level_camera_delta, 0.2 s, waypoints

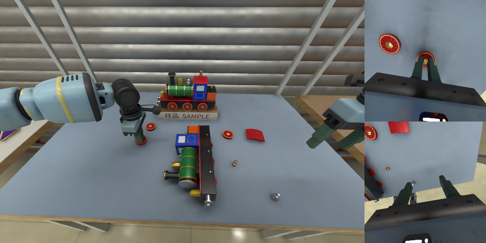R 375 268 203, -1 100 0, 100 1 -4, 70. L -172 415 343, 0 100 0, -6 0 -100, 14. Base. Camera 447, 0 69 73, 100 0 0

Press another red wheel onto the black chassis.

R500500500500500500501 L531473479499501499486
